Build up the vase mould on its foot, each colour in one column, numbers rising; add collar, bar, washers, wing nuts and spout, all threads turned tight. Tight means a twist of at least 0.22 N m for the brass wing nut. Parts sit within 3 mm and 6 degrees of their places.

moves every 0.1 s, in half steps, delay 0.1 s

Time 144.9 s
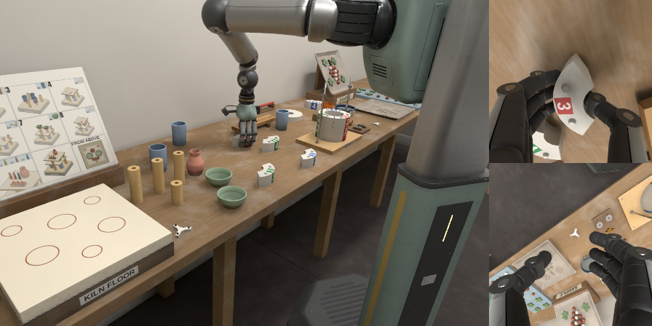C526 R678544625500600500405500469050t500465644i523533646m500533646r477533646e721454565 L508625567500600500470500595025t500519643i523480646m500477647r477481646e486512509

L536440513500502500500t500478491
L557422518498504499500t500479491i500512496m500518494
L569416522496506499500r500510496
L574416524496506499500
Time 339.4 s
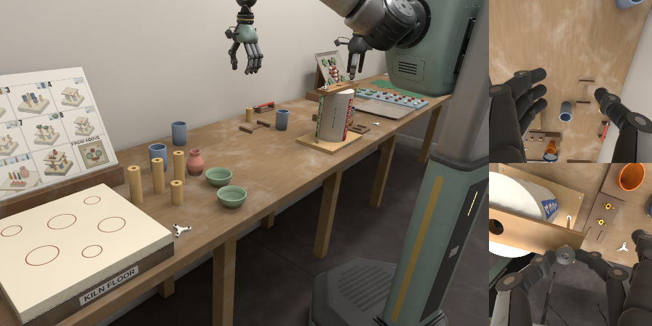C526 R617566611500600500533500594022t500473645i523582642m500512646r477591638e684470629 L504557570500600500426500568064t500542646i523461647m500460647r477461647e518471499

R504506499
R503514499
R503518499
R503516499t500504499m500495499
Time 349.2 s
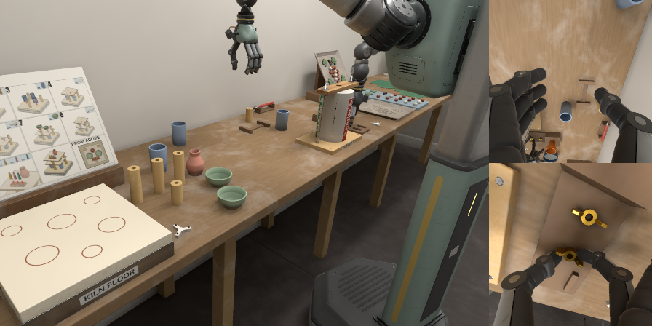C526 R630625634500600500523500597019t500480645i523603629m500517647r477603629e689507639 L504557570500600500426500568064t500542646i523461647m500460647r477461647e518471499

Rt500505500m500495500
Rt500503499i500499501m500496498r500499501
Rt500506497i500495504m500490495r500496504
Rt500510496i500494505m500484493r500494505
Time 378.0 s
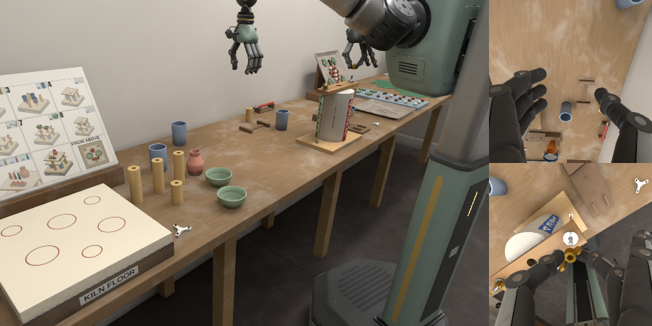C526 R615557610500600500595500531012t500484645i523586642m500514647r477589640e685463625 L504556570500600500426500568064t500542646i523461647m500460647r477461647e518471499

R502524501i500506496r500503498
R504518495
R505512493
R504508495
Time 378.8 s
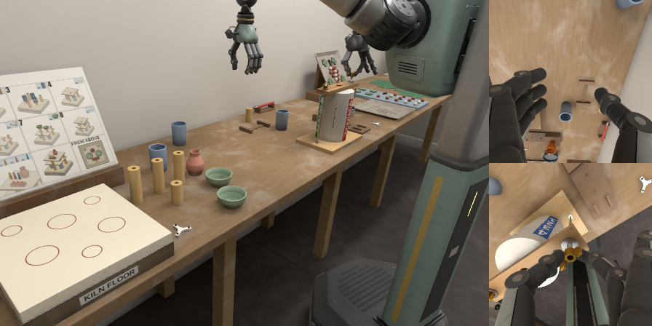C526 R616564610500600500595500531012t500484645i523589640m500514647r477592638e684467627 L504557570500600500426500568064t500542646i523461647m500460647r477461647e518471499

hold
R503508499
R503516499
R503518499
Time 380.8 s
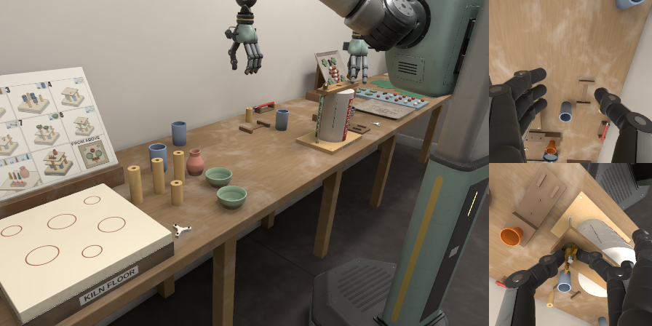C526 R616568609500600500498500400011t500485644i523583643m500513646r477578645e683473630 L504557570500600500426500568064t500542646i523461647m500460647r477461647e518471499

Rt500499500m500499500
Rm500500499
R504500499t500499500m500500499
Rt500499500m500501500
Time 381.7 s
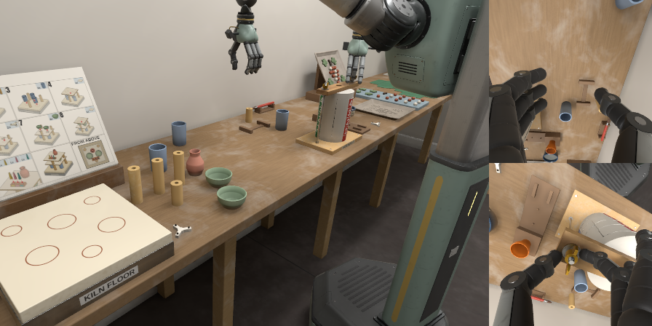C526 R616568610500600500480500402026t500478645i523589640m500521646r477584642e683473631 L504557570500600500426500568064t500542646i523461647m500460647r477461647e518471499

Ri500508493r500511492
R503498499r500508494
R503494499i500504497
R503490499r500503497
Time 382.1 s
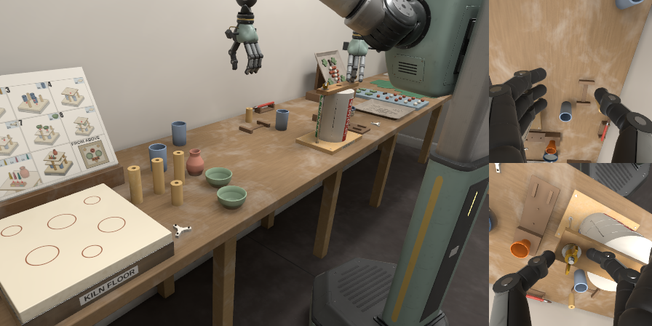C526 R616568609500600500480500402041t500470645i523600631m500529646r477599632e683473631 L504557570500600500426500568064t500542646i523461647m500460647r477461647e518471499

R503488499e500486494
R503488499e499480491
R503492499e499488496
hold
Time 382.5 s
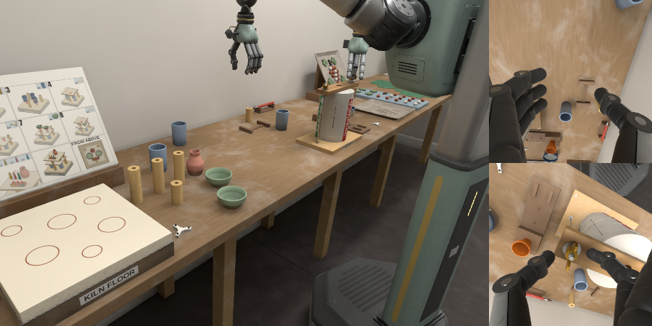C526 R616566610500600500480500402042t500470645i523603629m500529646r477602629e684470629 L504556570500600500426500568064t500542646i523461647m500460647r477461647e518471499

R503498499
hold
R503498497
R507498487500498500500
R510496476500494500500
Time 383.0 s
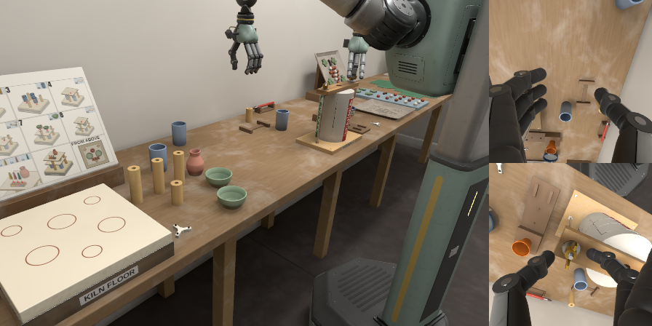C526 R616566609500600500480500402042t500470645i523602629m500529646r477602629e684470629 L504557570500600500426500568064t500542646i523461647m500460647r477461647e518471499

R518496468500494500500
R523498464500494500500
R510500459500494500500
R491500454499494502500
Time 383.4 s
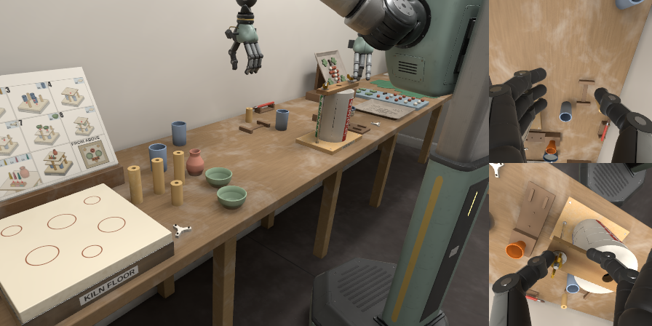C526 R620565602500600501485501401042t500470645i523602629m500529646r477602629e684469629 L504557570500600500426500568064t500542646i523461647m500460647r477461647e518471499

R470500464498492499500
R457498483498492499500t500502500e453494488
R456498512500494500500
R468498536501494503500t500502500
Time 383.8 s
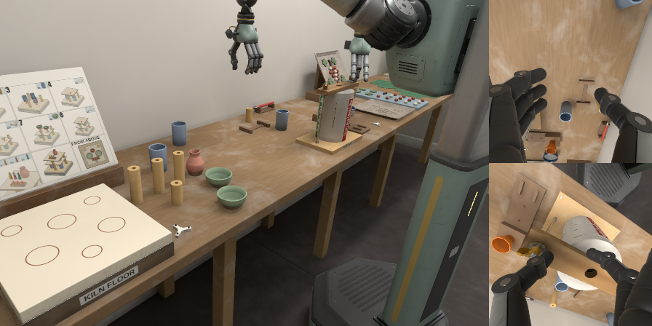C526 R613566597500600500490500401042t500469645i523602629m500529646r477602629e677468627 L504557570500600500426500568064t500542646i523461647m500460647r477461647e518471499

R494500547499492502500
R521500548500492500500
R544500532500494500500t500498501
R554500508500494500500t500496501
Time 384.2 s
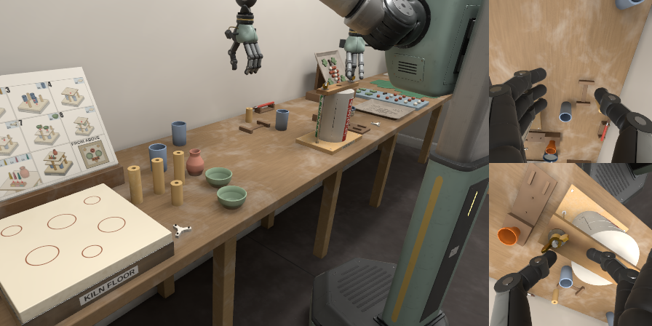C526 R612566606500600500495500400039t500473644i523602629m500529646r477602629e678469628 L504557570500600500426500568064t500542646i523461647m500460647r477461647e518471499

R551500482500494500500
R537500460500494500500t500497501e513494498
R513500450500494500500
R486500450500494500500t500501500
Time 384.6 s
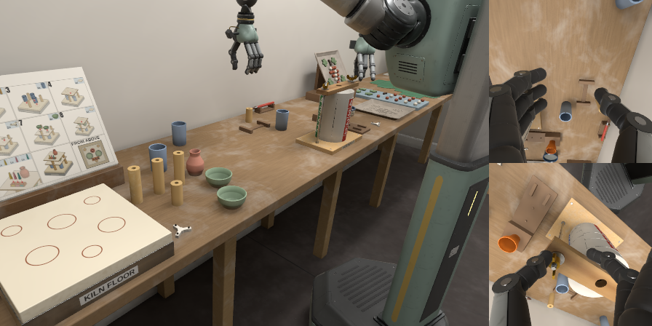C526 R621566602500600500500500400045t500467646i523602629m500529646r477602629e686469629 L504556570500600500426500568064t500542646i523461647m500460647r477461647e518470499

R464500468500494500500t500503499
R453498494500494500500
R459498520500492500500t500504499
R475500540500492500500
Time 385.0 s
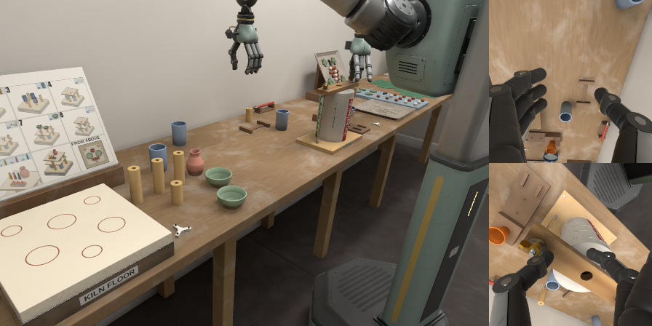C526 R613566597500600500505500400042t500469645i523602629m500529646r477602629e677468627 L504557570500600500426500568064t500542646i523461647m500460647r477461647e518470499

R504500550499494502500
R528500546499494502500
R546500525500494500500e543498504
R555500500500494500500t500497500
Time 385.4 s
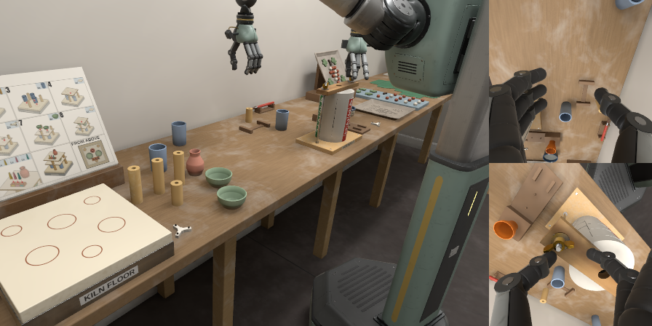C526 R614566606500600500510500400039t500472644i523602629m500529646r477602629e680469628 L504557570500600500426500568064t500542646i523461647m500460647r477461647e518470499

R548498472500494500500t500496500
R531498454500492500500t500498500
R503500450500492500500
R477500456500494500500
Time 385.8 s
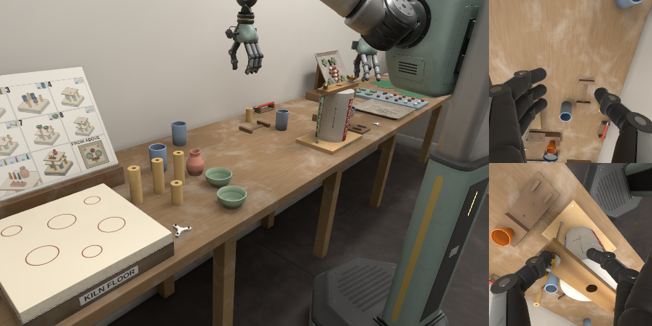C526 R622566601500600500515500401045t500466645i523602629m500529646r477602629e687468628 L504556570500600500426500568064t500542646i523461647m500460647r477461647e518471499

R459500477500494500500t500503500
R453498502500494500500t500504500
R463498527500494500500t500503500e477496494
R484500545500492500500
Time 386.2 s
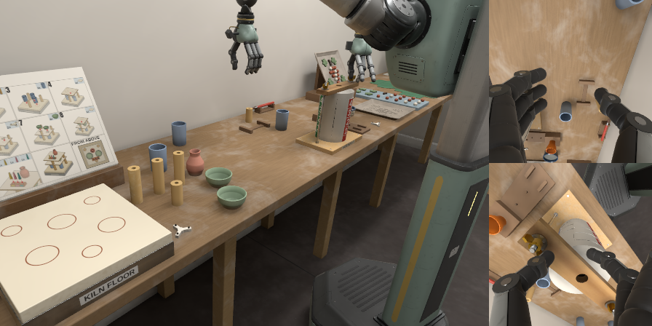C526 R614566598500600500519500402041t500470645i523602629m500529646r477602629e678468627 L504557570500600500426500568064t500542646i523461647m500460647r477461647e518471499

R511500548500492500500
R534500542501494503500
R551500518501494503500t500497501
R558500493500494500500t500496501
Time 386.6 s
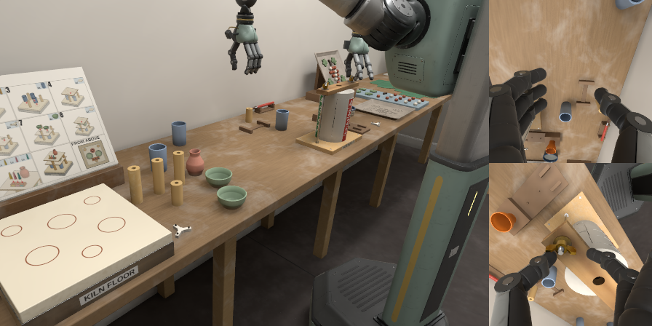C526 R616566607499600500525500403039t500472645i523602629m500529646r477602629e682468628 L504557570500600500426500568064t500542646i523461647m500460647r477461647e518471499

R543500468501494498500
R521498452500494500500
R494498451500494500500
R472500460500494500500
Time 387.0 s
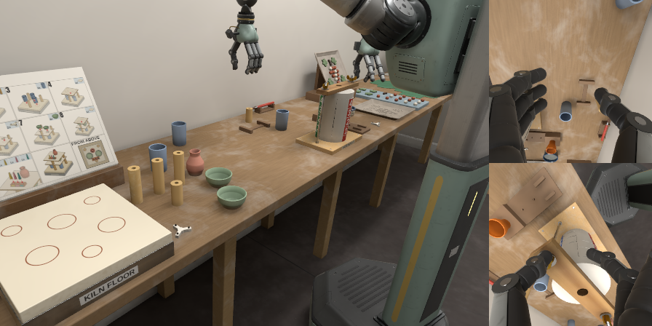C526 R623566600499600500529500404045t500466646i523602629m500529646r477602629e687468628 L504556570500600500426500568064t500542646i523461647m500460647r477461647e518471499

R457500483500492500500t500504499e449494488
R452500509500492500500e459496490
R467498535500494500500t500502499e484502498
R489500549500494500500e506506506
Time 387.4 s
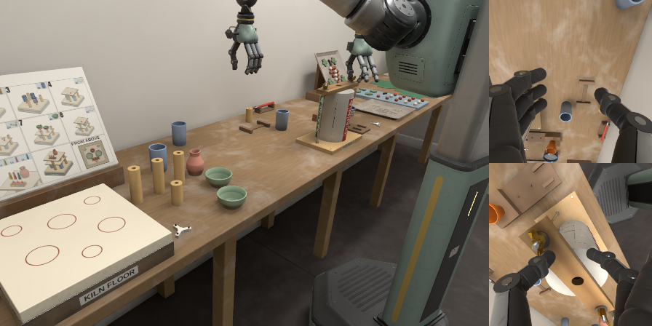C526 R614567599500600501534500406040t500471645i523602629m500529646r477602629e678467626 L504557570500600500426500568064t500542646i523461647m500460647r477461647e518471499

R512500544499494502500e523506508
R527500533499494502500t500497501
R522498516500496500500t500496501
Rt500496501
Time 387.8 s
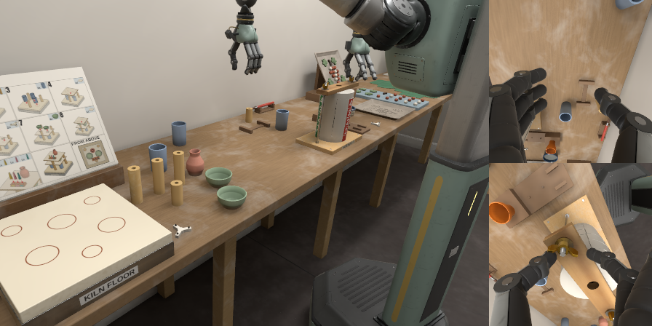C526 R616567607500600500538500408040t500472644i523602629m500529646r477602629e682468628 L504557570500600500426500568064t500542646i523461647m500460647r477461647e518471499

Rt500497501
R503500497
R503500499500498500500t500501500m500499500
R501502503500488500500t500505500m500496501
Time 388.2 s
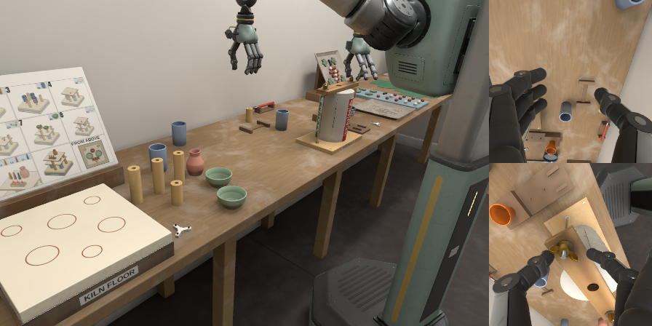C526 R616567607500600500539500408043t500469645i523602629m500529646r477602629e683467628 L504557570500600500426500568064t500542646i523461647m500460647r477461647e518471499

R500506506500478500500t500506500
R499508508499472502500t500506500m500495500
R499508508501472503500t500506500m500494500
R501504504502484501500t500506500m500494500
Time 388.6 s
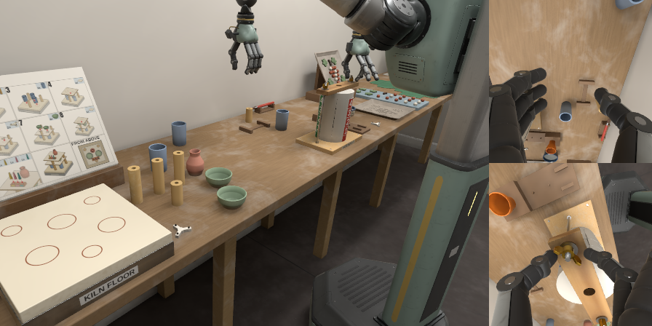C526 R616568609500600500554500416033t500474645i523602629m500525647r477602629e683468628 L504557570500600500426500568064t500542646i523461647m500460647r477461647e518471499

R502500501500494500500t500506500m500495500
Rt500506500m500494500
Rt500506500m500494500
Rt500506500m500494500
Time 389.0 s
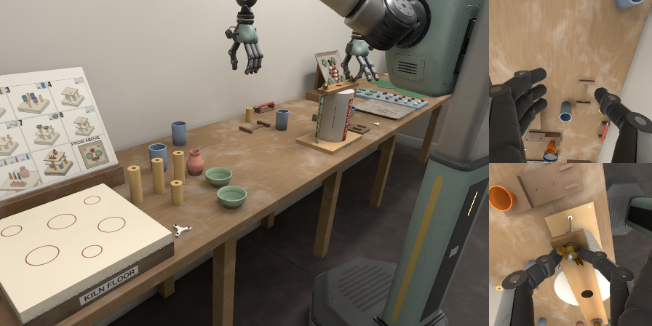C526 R616569609500600500558500419020t500481645i523602629m500518647r477602629e682468628 L504557570500600500426500568064t500542646i523461647m500460647r477461647e518471499

Rt500506500m500494500
Rt500502499m500498499
Rt500508496i500499501m500487494r500499501
Rt500516492i500496504m500475487r500497503
R503498499500504500500t500521490i500493506m500469483r500495504
R503498499500520500500i500493506r500494505
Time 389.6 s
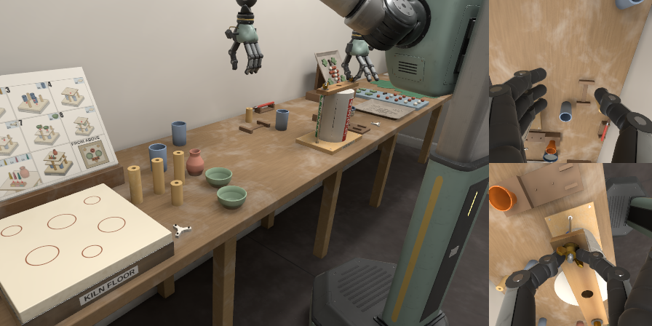C526 R616569609500600500558500418012t500484645i523601630m500514646r477601630e682468628 L504557570500600500426500568064t500542646i523461647m500460647r477461647e518471499

R503498499500538500500i500493505r500494505
R503496499500556500500i500493505r500494505e497504501
R503496497500570500500r500493505
R503498497500576500500i500493504r500493504
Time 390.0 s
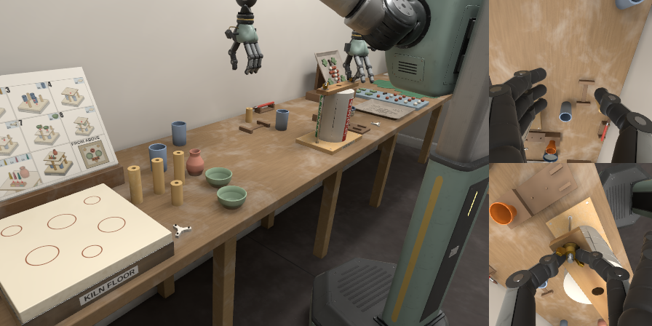C526 R616569609500600500540500409011t500485645i523593637m500513646r477596635e682469629 L504557570500600500426500568064t500542646i523461647m500460647r477461647e518471499

R503498499500576500500r500493504
R503496497500576500500i500495503r500493504e499506504
R503496497500578500500i500495503r500493504
R503498499500576500500
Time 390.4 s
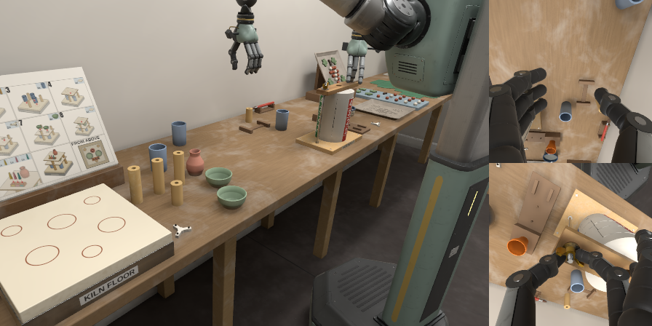C526 R616569609500600500478500402011t500485645i523586642m500513646r477586640e682471630 L504557570500600500426500568064t500542646i523461647m500460647r477461647e518470499

R503498499500578500500r500494503
R503496497500576500500e499506502
R503496497500576500500e498486493
R503498499500576500500e496484492
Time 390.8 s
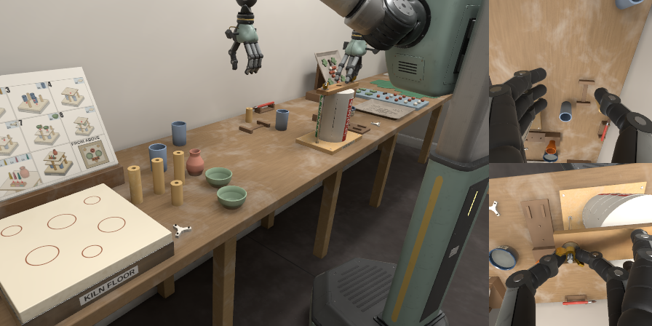C526 R616569609500600500428500431011t500485645i523582644m500513646r477580644e683473631 L504557570500600500426500568064t500542646i523461647m500460647r477461647e518471498

R501496496500576500500
R503496499500570500500
R503498499498562499500
R501496496500536500500
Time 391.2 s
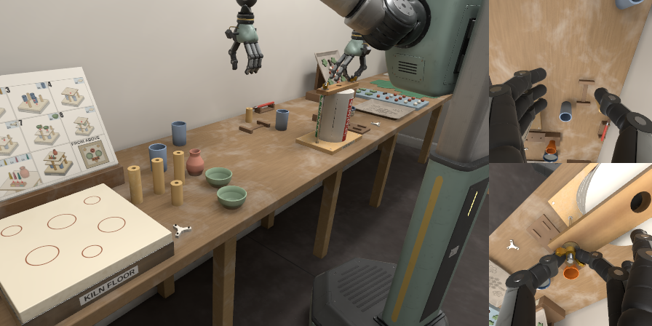C526 R616569609500600500402500479011t500485645i523582644m500513646r477579645e682472630 L504557570500600500426500568064t500542646i523461647m500460647r477461647e518471498

hold
hold
R501496498499516502500e501498498
R501496498499532502500
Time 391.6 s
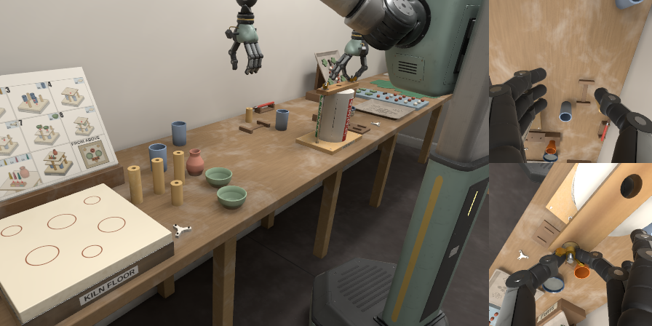C526 R616569609500600500400500494011t500485645i523582644m500513646r477579645e682473631 L504557570500600500426500568064t500542646i523461647m500460647r477461647e518471499

R501496498500540500500
R501498498500542500500
R501498498500528500500
hold
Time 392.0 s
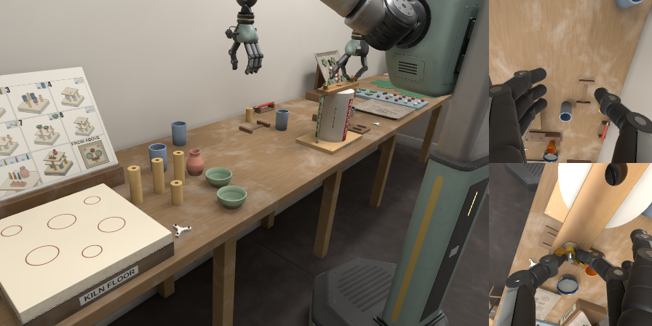C526 R616569610500600500402500519011t500485645i523582644m500513646r477579645e683474631 L504556570500600500426500568064t500542646i523461647m500460647r477461647e518471499

hold
Rt500515493m500477489
Rt500505498m500492497
Rt500499500m500500501
Rm500501500
hold
R503498497t500499500m500501500
Rt500497500m500504500
Rt500493500i500507496m500508500r500508496
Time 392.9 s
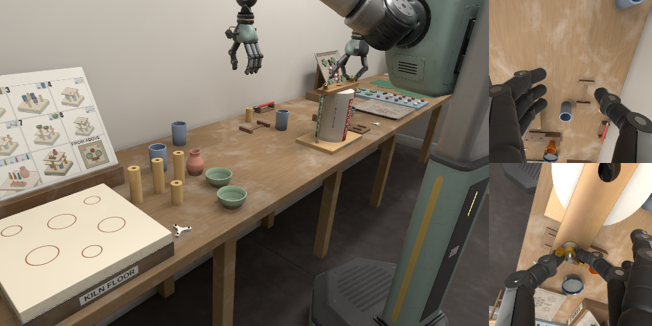C526 R616569610500600500403500523014t500483645i523582644m500514646r477579645e683474631 L504557570500600500426500568064t500542646i523461647m500460647r477461647e518471499

Rt500492500i500512493m500509500r500516491
Rt500493500i500512492m500508500r500516490
Rt500495500i500510493m500503500r500515490
Rt500498500i500507494m500499500r500510492
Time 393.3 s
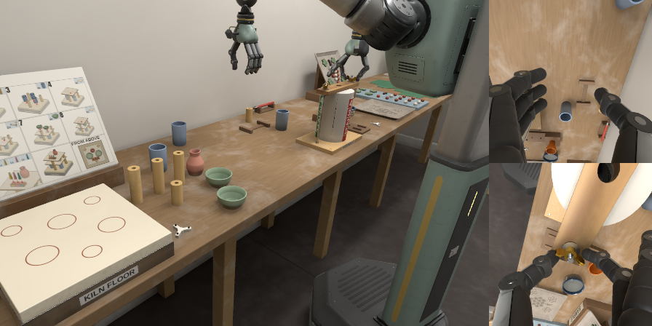C526 R616568609500600500403500524030t500475645i523593637m500523646r477593636e683474631 L504557570500600500426500568064t500542646i523461647m500460647r477461647e518471499

Rt500501500i500508493r500507495
Rt500502500i500504496
Ri500507494r500504496
Rt500502500r500504497
Ri500504496
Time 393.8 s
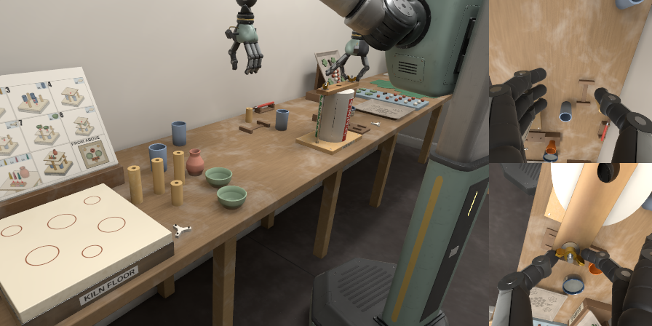C526 R616569609500600500403500524029t500476645i523598633m500522646r477600632e683474631 L504557570500600500426500568064t500542646i523461647m500460647r477461647e518471499

R503496499t500498500i500502498m500502500r500502498
R503482499t500495500m500506500e500476487
R502466501t500491500m500509500e504456478
R502458501t500489500m500511500e507462481
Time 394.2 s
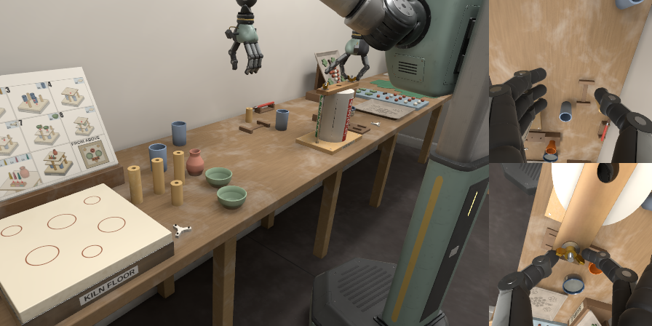C526 R615567609500600500403500524031t500475645i523602629m500524646r477603629e683472630 L504557570500600500426500568064t500542646i523461647m500460647r477461647e518471499

R501462504500498500500t500488500m500512500e506478489
R499490527500490500500t500488500m500512500e503498499
R495524549500482500500t500489500m500510500e495516509
R491550569500476500500e486530514
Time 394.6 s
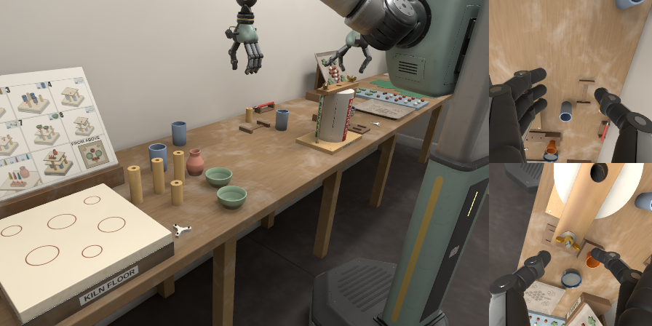C526 R615561612500600500402500521057t500463645i523603629m500537647r477603629e685467627 L504556569500600500426500568064t500542646i523461647m500460647r477461647e518471499

R489564581500472500500e483540519
R489568581502472501500t500498500e482548521
R489570579502470501500
R489570579502470501500
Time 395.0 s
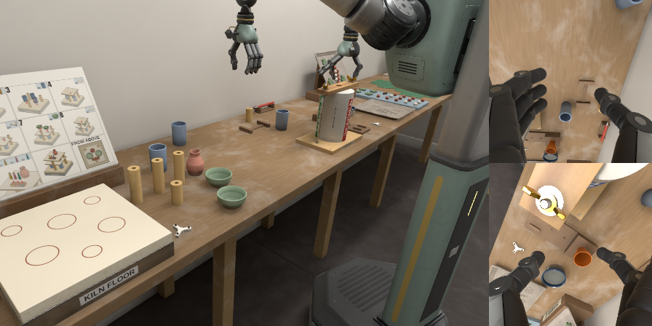C526 R612574628500600500400500501069t500456645i523603629m500543646r477603629e681475631 L504557570500600500426500568064t500542646i523461647m500460647r477461647e518471499

R489570581502470501500
R489568579502472501500
R491564573501472503500
R493548555501480503500e480546508
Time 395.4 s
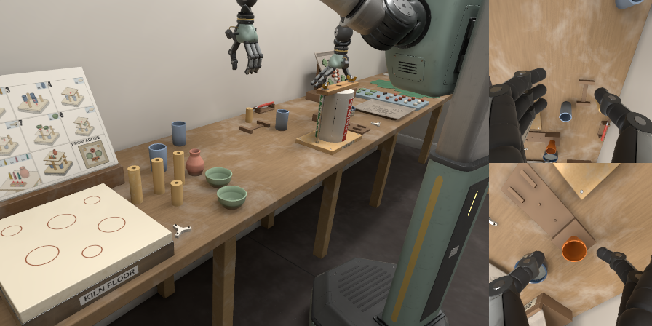C526 R609588644501600499402501482070t500456645i523603629m500543646r477603629e675484634 L504557570500600500426500568064t500542646i523461647m500460647r477461647e518471498

R496530535502486501500e487546508
R499514515
hold
hold
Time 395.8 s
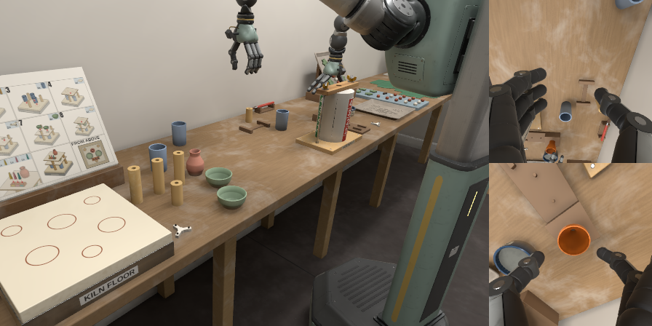C526 R608598655501600500405500468070t500456645i523603629m500543646r477603629e672493635 L504557570500600500426500568064t500542646i523461647m500460647r477461647e518471498

hold
R500512500
R497528501
R496544501
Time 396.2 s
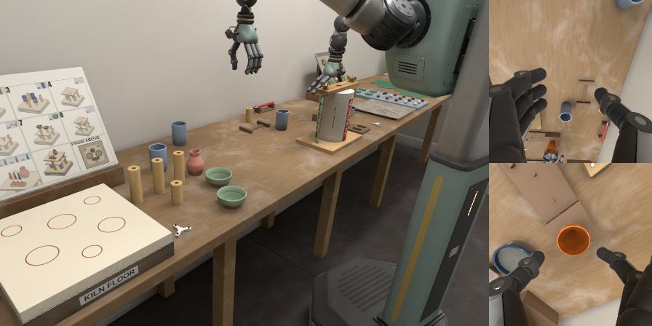C526 R607599655500600500405500468070t500456645i523603629m500543646r477603629e672493635 L504556570500600500426500568064t500542646i523461647m500460647r477461647e518471498

R496552499
R499546497
R503528499
R504512499
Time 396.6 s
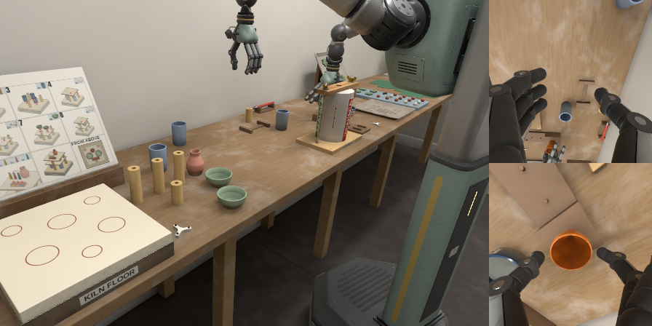C526 R606609655500600500405500468070t500456645i523603629m500543646r477603629e668500635 L504557570500600500426500568064t500542646i523461647m500460647r477461647e518471498

R503502499
hold
Rt500503500m500496500
Rt500505500m500495500
Rm500495500
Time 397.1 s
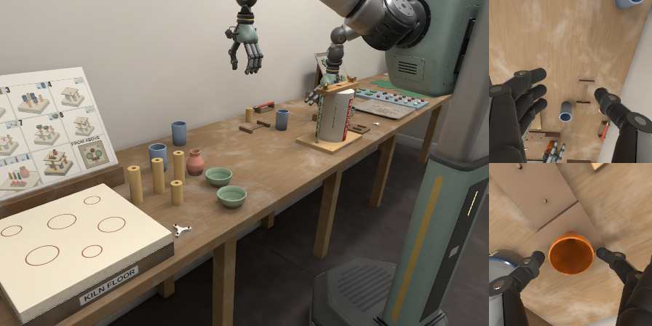C526 R606611655500600500405500468067t500456645i523603629m500541646r477603629e668501635 L504557570500600500426500568064t500542646i523461647m500460647r477461647e518471498

Rt500505500m500495500
Rt500505500m500495500
Rt500505500m500495500
Rt500505500m500495500
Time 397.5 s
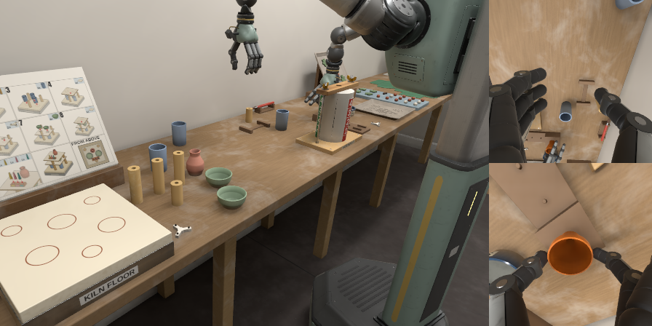C526 R606611655500600500405500468056t500462645i523603629m500536647r477603629e668501635 L504557570500600500426500568064t500542646i523461647m500460647r477461647e518471498

Rt500501500m500499500
Rt500503499i500498501m500494499r500498502
Rt500507499i500494505m500489498r500494505
Ri500494505m500488498
Rt500509499i500494505m500487498r500494505
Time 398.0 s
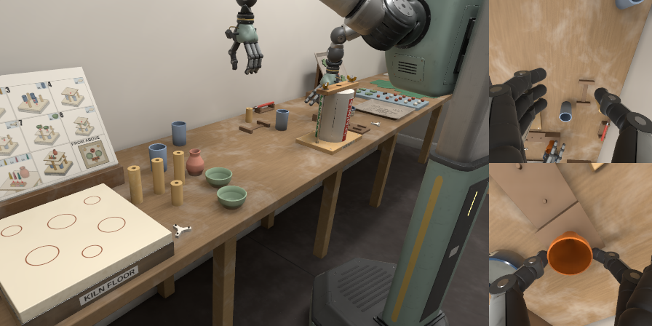C526 R606611655500600500405500468053t500463645i523599632m500534646r477599632e668501635 L504557570500600500426500568064t500542646i523461647m500460647r477461647e518471498

Ri500494505r500494505
Rt500509498i500493505r500494505
Ri500493504r500493505
R503490499i500493504
